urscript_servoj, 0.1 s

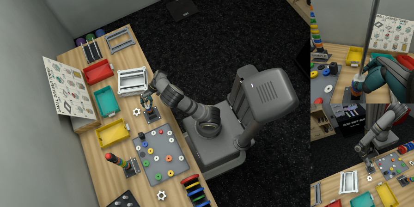R joints 29 36 -45 117 83 71 -88, 327 -271 910, 19 52 -83, 91 -40 -4, 14, tips 13 21 104, 13 58 106, 6 38 55. Torso joints 556. Base. Camera 290 330 2268, -1 -40 -92, -91 38 -16
servoj([0.5061, 0.6317, -0.7838, 2.0349, 1.4565, 1.2406, -1.5380])
rq_move(210)
set_thumb([0.013, 0.021, 0.104])
set_index([0.013, 0.058, 0.106])
set_middle([0.006, 0.038, 0.055])
set_torso([0.556])
set_base([0.000, 0.000, 0.0000])

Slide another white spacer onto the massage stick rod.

servoj([0.5140, 0.6481, -0.7740, 2.0355, 1.4714, 1.2365, -1.5564])
rq_move(255)
set_thumb([0.013, 0.025, 0.104])
set_index([0.013, 0.052, 0.105])
set_middle([0.006, 0.037, 0.056])
set_base([0.000, 0.000, 0.0001])
